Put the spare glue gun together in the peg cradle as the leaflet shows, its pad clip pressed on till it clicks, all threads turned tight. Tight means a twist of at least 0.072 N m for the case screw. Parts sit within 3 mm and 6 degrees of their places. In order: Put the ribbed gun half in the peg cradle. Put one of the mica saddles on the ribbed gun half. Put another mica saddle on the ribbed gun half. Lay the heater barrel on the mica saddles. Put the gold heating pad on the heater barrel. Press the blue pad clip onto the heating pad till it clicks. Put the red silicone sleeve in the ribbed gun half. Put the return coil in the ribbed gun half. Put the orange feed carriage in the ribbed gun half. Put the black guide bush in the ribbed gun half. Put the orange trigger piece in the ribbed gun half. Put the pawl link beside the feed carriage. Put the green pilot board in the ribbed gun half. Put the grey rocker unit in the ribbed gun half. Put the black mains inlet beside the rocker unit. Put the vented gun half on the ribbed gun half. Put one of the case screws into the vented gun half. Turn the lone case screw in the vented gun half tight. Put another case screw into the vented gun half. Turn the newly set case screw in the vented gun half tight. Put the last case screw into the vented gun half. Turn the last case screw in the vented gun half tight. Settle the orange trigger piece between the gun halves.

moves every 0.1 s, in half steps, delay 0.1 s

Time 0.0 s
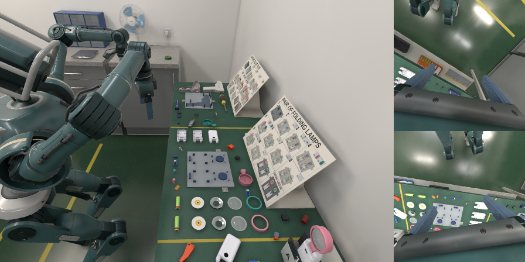C537 R454604420500600500460500592110e444563346 L413615509500600500461500592110e339564519

hold
B501501498
B505505494
B511511489
B516517483
B521521478
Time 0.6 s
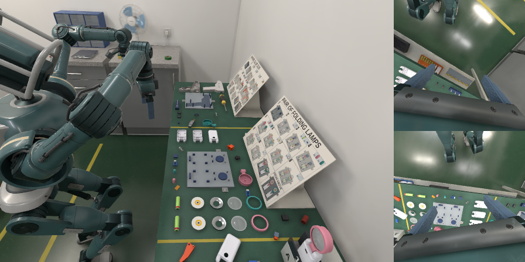C537 R456604422501600500462500593110e445563348 L417615512500600500464500593110e342564522

B525525473
B528528469
B531531466
B534533463
B535534462
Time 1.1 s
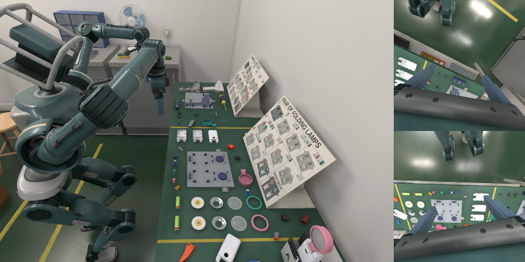C537 R466604429501600500473500596110e446563356 L437615523500600500474500597110e362564541

B536535461
B536535461
B534534463
B532532465
B530529468
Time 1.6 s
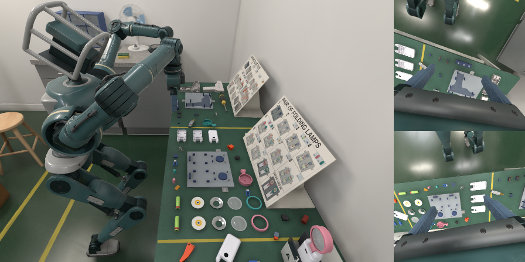C537 R480604437500600500487500599110e450563368 L465615534500600500489500599110e394564562

B526526471
B522522476
B517518481
B513513486
B508508491
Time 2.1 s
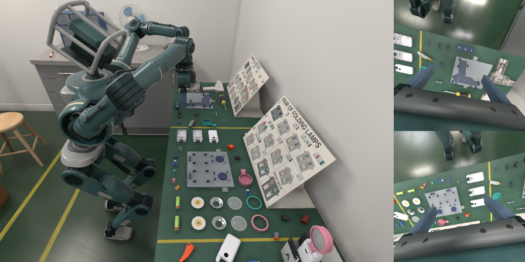C537 R489604441500600500497500600110e453563375 L484615539500600500498500600110e417564574

hold
hold
hold
L502500501
L502500507500498500500
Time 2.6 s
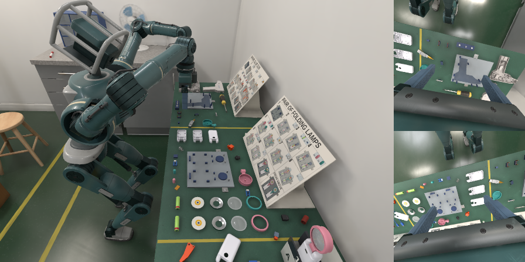C537 R490604441500600500497500600110e454563376 L486615539500600500499500600110e421564576

L501496514498494499500
L502492523498490496500
L502492533497486495500e478502508
L503490541497484495500e472500508
L502488548496480492500e471506513
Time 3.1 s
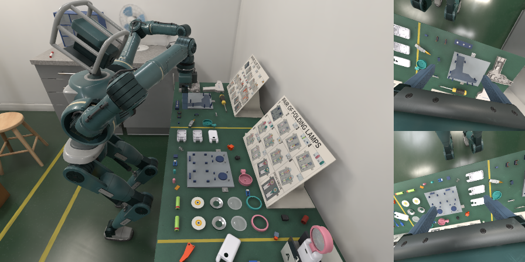C537 R490604441500600500498500600110e454563376 L486613545503600498490502599110e418565578

L500488557495476491500e468510517
L498490566494474492500e464514519
L496492571492472491500e462516518
L493494577490470490500e459522521
L491496580489468491500e459526521
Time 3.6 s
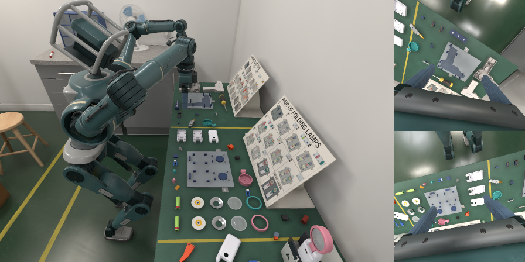C537 R490604441500600500498500600110e454563376 L486610562512599493467510594110e408568582

L487504585486466491500e459530521
L484512585486466491500e461536522
L483518584484466492500e463542524
L482528581482468493500e468546523
L484538580481468495500e472552521
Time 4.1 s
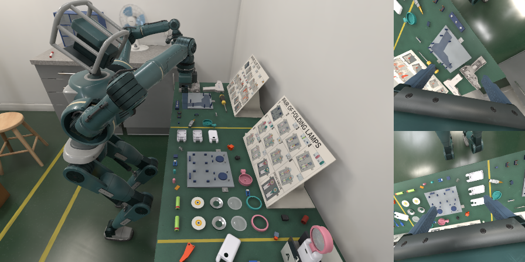C537 R490604441500600500497500600110e454563376 L482613585524596485442527577110e397578589

L486548574480468496500
L489554564478470498500
L495562553480474499500e495560519
L502568545479476501500e502564517
L510574535480478502500e511562515
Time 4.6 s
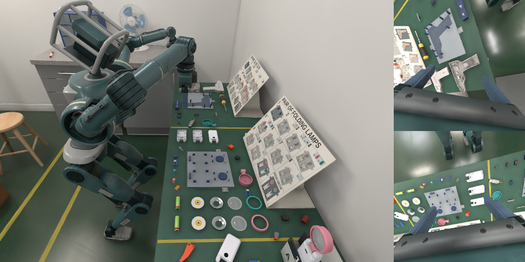C537 R490604441501600500497500600110e454563376 L480627602533591473425542551110e392593594

L517574524482482503500e517558511
L524572512483484504500e524552509
L530570504485486506500e532546508
L537564496488490508500e540540505
L540558492491492508500
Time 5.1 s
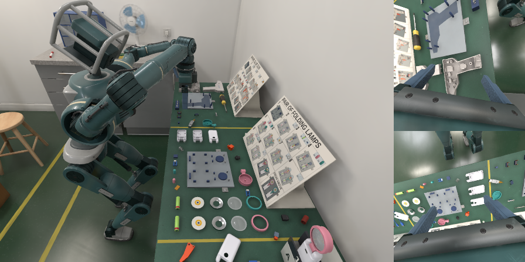C537 R490604441500600500497500600110e454563376 L486647607534587464417546531110e398608597

L544550487494494508500
Re500500500 L547540487498496509500e551518495
L548530485501496508500e551506495
Re500500500 L554522485506496508500e556496492
L549516488508496509500e553492492
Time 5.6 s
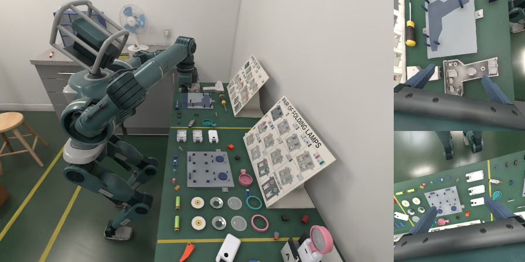C537 R490604441501600500497500600110e454563376 L498658603529588462412540525110e411615596

Re499498502 L535508498508494512500e547486490
L526504503510492516500e547484487
Re499498502 L518500510513488519500e541478487
L509498515515486520500e534476487
L503488521515484520500e530476486
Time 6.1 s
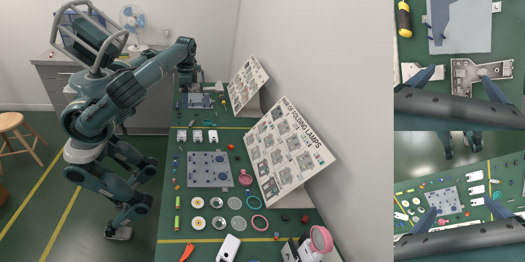C537 R490604441500600500498500600110e454562376 L506660604518594473405525521110e424611593

L498484524516484518500e529470487
L498480524517484517500e521470487
L497476526517484514500e520476488
L497474526515486513500e519476487
L495476525514486509500e515478491
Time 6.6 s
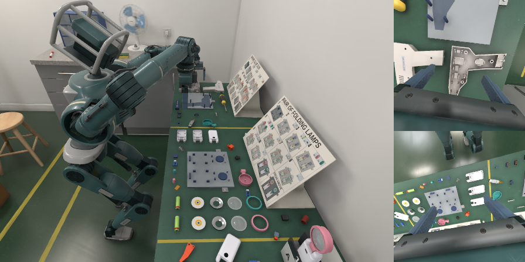C537 R490604441500600500498500600110e454562376 L506655610506599489401507509110e432604590

L495476519512488507500e509480492
L494478516511490506500e508484494
L497482513509492505500e508486494
L497488510505494504500e507490495
L498492506503496503500
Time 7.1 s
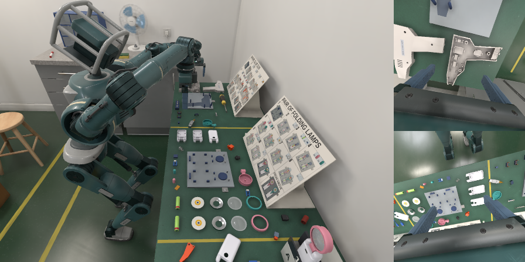C537 R490604441500600500498500600110e454563376 L504649615500600499400500499110e434599588

hold
L500500500
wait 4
L502500501
hold
hold
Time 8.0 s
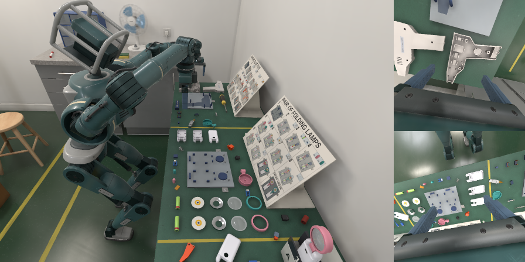C537 R490604441500600500498500600110e454562376 L504648616500600500400500498110e435598587

hold
L501516498500502500464
L501528498
L500528500
L500518500
hold
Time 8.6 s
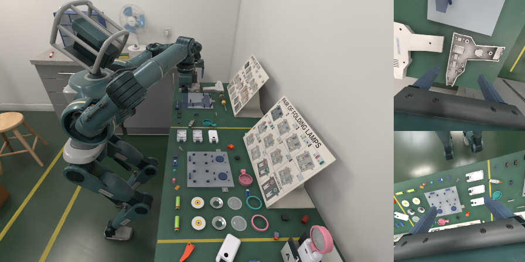C537 R490604441500600500498500600110e454562376 L505653616500600500400500499086e435600587

L500502500
hold
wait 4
L506504502
L513510503
L512524502
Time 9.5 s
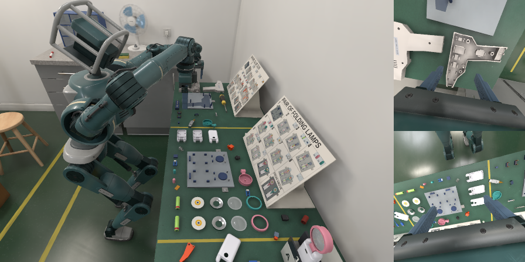C537 R490604441500600500498500600110e454562376 L505654616500600500400500499074e435600587

L504538501
L499548502
L499556502
L500554500
L500548500
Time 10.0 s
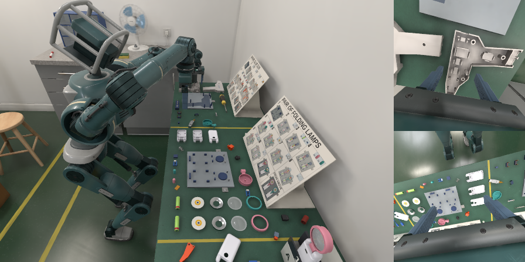C537 R490604441500600500497500600110e454562376 L506666616500600500400500499074e437604587

L500532500
L500516500
L500506500
hold
hold
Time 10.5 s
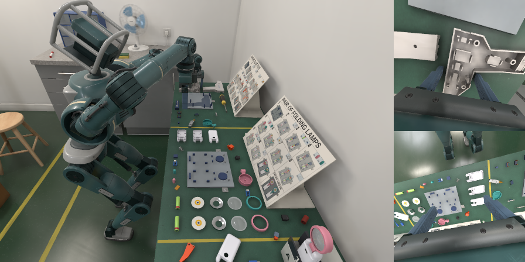C537 R490604441500600500498500600110e454562376 L506672616500600500400500499074e438607587

L500500500500500500475
hold
hold
hold
hold
hold
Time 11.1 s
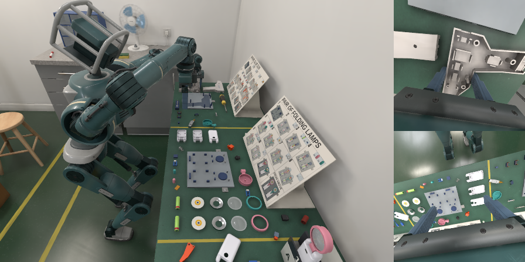C537 R490604441500600500498500600110e454562376 L506672616500600500400500499057e438607587

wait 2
L500488500e498490499
L500474500e498484499
L501452498e494480498
L502438491e496478499
L508444468e493476499
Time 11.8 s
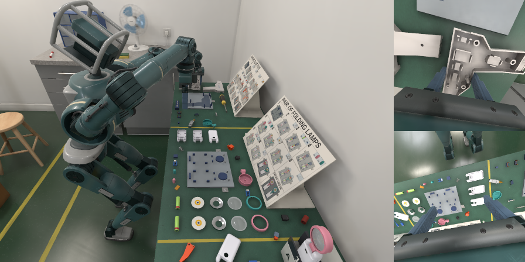C537 R490604441500600500498500600110e454562376 L506665616500600500400500499057e437604587

L517462442e494480498
L527480411e501484496
L535492389e509484489
L538498378
L538500378498500499500
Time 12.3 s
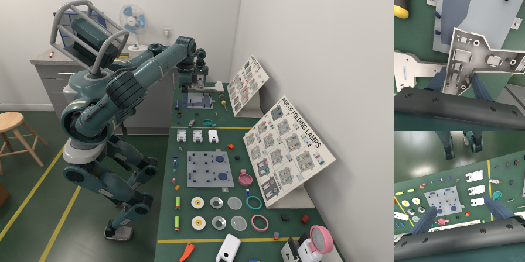C537 R490604441500600500498500600110e454562376 L513658594500600501400500499057e438599586

L536500377
L533500382e541486469
L528504404e538488469
L520510431e530496476
L511520462e516502487
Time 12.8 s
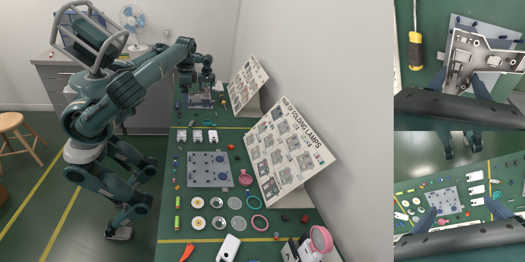C537 R490604441500600500498500600110e454562376 L522658565500600500400500499057e447596579

L504524485
L501514498
L502506501
hold
L499500502
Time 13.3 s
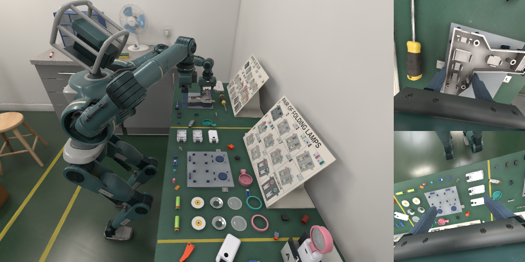C537 R490604441500600500497500600110e454562376 L523662561500600500400500499057e450597577

hold
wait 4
L502500501
L500504503
L500510500
L500518500
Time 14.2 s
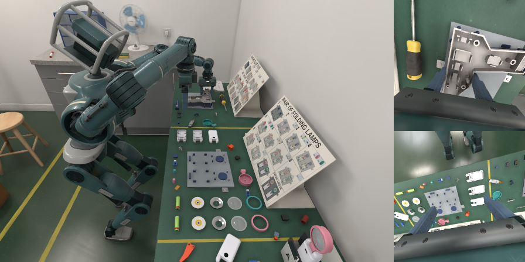C537 R490604441500600500498500600110e454562376 L523662562500600500400500499057e449597577

L500526500
L500528500
L500526500
L500520500
L500510500
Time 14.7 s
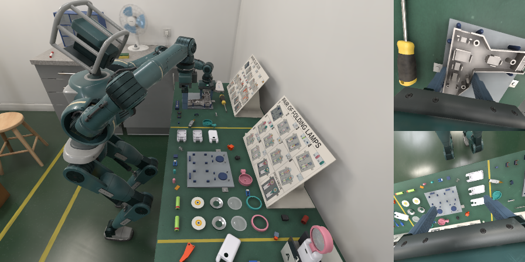C537 R490604441500600500498500600110e454562376 L522669562500600500400500499057e450600577

L500504500
hold
L500502500500500500500
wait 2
L500502500500500500513
hold
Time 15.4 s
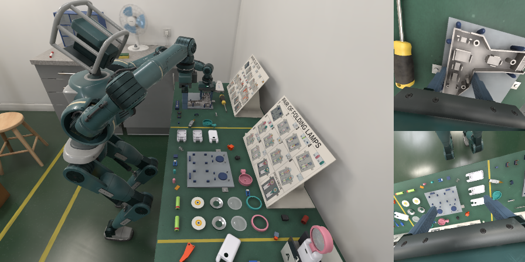C537 R490604441500600500498500600110e454562376 L522670562500600500400500499057e451600577

hold
hold
hold
hold
L500486500
L500472500
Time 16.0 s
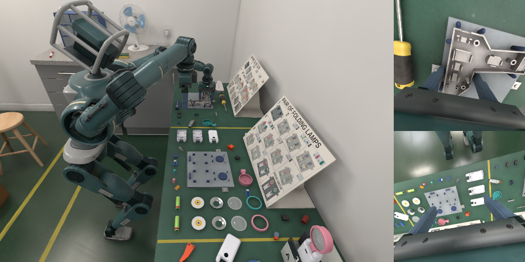C537 R490604441500600500498500600110e454562376 L522671562500600500400500499070e451601577

L498454499500502500500
L494442495500506500460
L477450478500524500460e482476509
L455466460500546500460e469480519
L433484440500568500461e464490525
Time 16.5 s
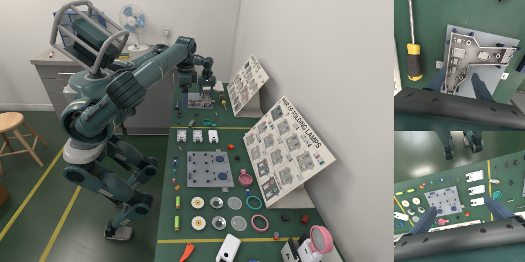C537 R490604441500600500498500600110e454562376 L520659560500600500400500507055e448596578

L419496425499584502500e459498528
L413500420499590502500e465500523
L410500418499594502500e472502518
L408500417499594502500e480500512
L411502419499590502500
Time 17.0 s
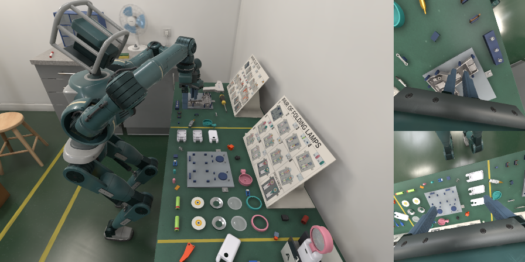C537 R490604441500600500497500600110e454562376 L499657540500600500433500574016e438595585

L419502425499584502500
L431504438499570502500
L455510460499546502500
L477514478499524502500
L492510491
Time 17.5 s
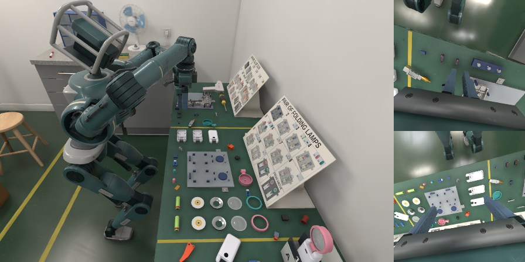C537 R490604441500600500498500600110e454562376 L479658523500600500495500600016e437595585

L498504496500502500500
hold
L500500500
hold
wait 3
L503504497
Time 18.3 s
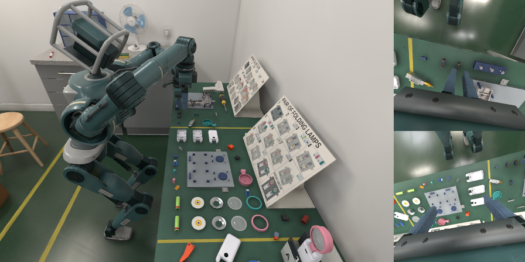C537 R490604441500600500498500600110e454562376 L478659522500600499499501600016e438596585

L504510495
L504526495
L501540498e509504495
L500544500
L500538500
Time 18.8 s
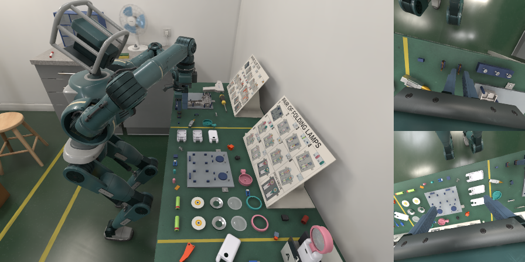C537 R490604441500600500497500600110e454562376 L479665521500600500499500600016e440596584

L500526500
L500512500
hold
hold
L500500500502500501496
hold
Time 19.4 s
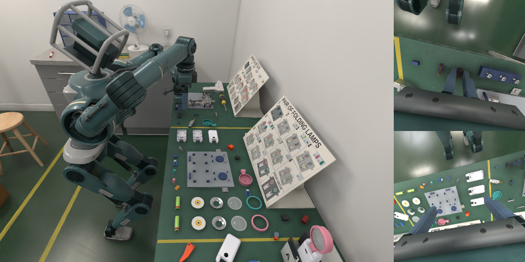C537 R490604441500600500497500600110e454562376 L479670521500600499499501600016e441598584

L500500500500500500497
hold
L500500500500500500497
hold
L500500500500500500497
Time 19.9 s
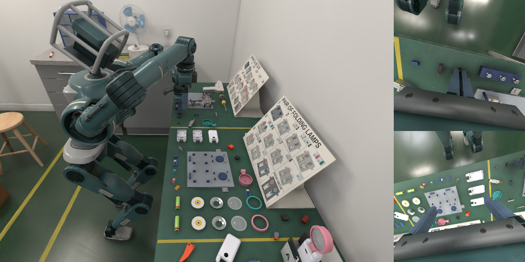C537 R490604441500600500498500600110e454562376 L479670521500600500499500600003e441598584

hold
hold
L500488500500500500506
L500474500
L502454501
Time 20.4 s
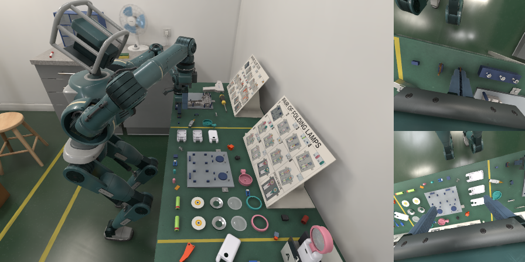C537 R490604441500600500498500600110e454562376 L479669521500600500499500600002e441598584

L505440507
L520444527
L537462549
L558482574
L572494593e488508508
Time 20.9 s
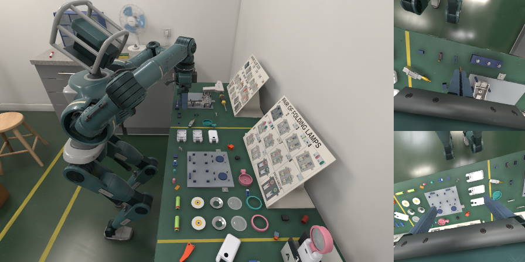C537 R490604441500600500497500600110e454562376 L483656527500600500499500600003e437595586

L576500599e495504503
L580500602e504504498
L581500603e516506493
L580502604e527502486
L580502604
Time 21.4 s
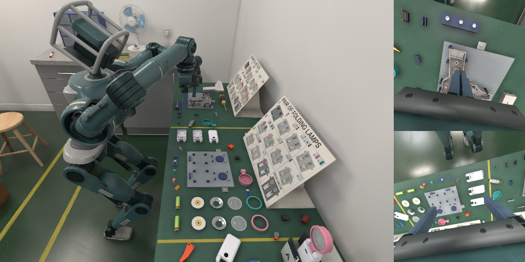C537 R490604441500600500498500600110e454562376 L504655553499600499498501600003e437597586

L576502599
L568504584
L553508567
L534518541
L516530518
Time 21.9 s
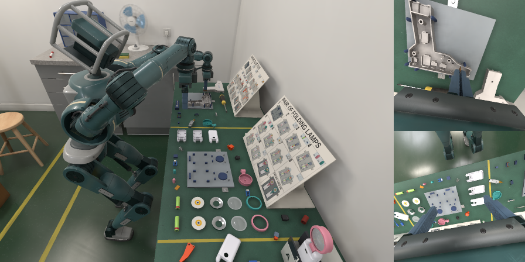C537 R490604441501600500497500600110e454562376 L522656577499600499498501600003e448599579

L506528502
L503518500500500500500
L500508500
hold
hold
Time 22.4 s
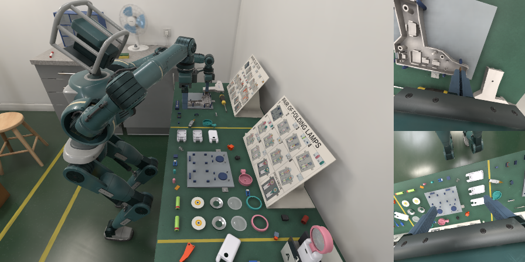C537 R490604441500600500498500600110e454562376 L524662580500600499499501600003e450602578

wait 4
L502502501
L502504501
L500510500
L500516500
L500518500e501500498
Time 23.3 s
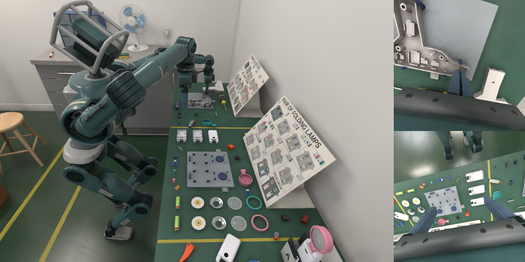C537 R490604441500600500498500600110e454562376 L524663580499600499499501600003e450602578

L500516500
L501510498
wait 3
L500500500
L500502500
L500506500
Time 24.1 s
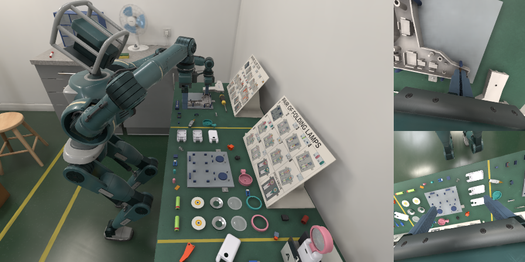C537 R490604441500600500498500600110e454562377 L525666580499600499499501600003e450603578

L500510500
hold
hold
hold
L500500500500500500510
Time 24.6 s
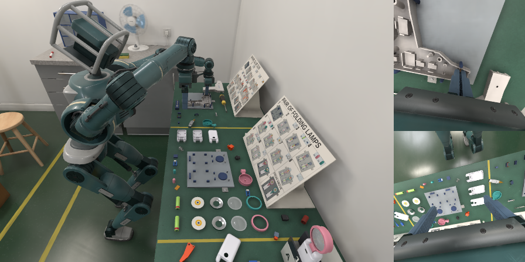C537 R490604441500600500497500600110e454562377 L525668580500600499499501600003e450604578

L500500500500500500506
hold
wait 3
L500490500
L498476499
L495458493
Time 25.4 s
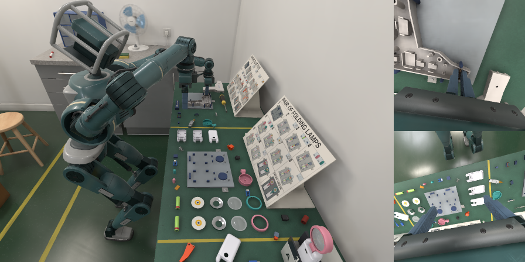C537 R490604441500600500498500600110e454562376 L525667580499600499499501600007e450603578

L487448481500500500509
L471458453
L453476425e461480525
L438490405e458484525
L432498397e465490520
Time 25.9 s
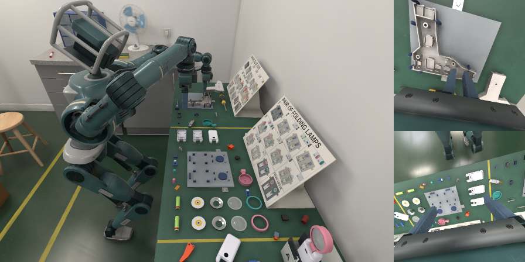C537 R490604441500600500497500600110e454562376 L518657570500600500499500600016e444598582

L431502392e476494514
L431502392e486492507
L430500390
L430500390
L430502390
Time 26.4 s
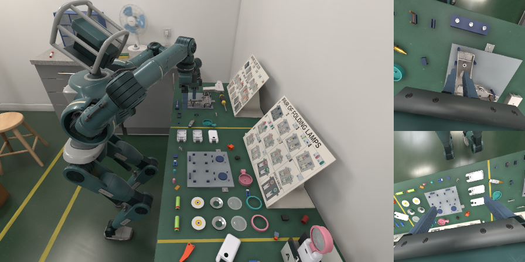C537 R490604441500600500497500600110e454562376 L500656541500600500499500600016e439596585

L430502390e523478478
L436502398
L443502412
L461510440
L478516467
